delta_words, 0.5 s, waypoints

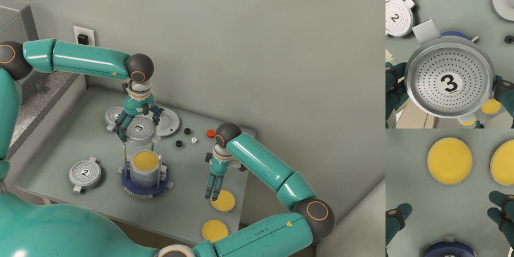R 180 898 584, 0 100 0, -21 0 -98, 96, tips 0 -57 146, 12 56 147, -12 56 147. L -71 760 664, -1 100 1, 82 0 57, 96, tips 0 57 146, 12 -56 147, -12 -56 147. Base. Camera 999, 9 74 67, 99 -12 0

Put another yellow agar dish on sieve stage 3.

R right 47 down 37 near 13 cw 5 open 1t500500500i500500500m500500500 L right 23 down 5 near 20 ccw 15 close 15t500464497i500529499m500530498 B500500500
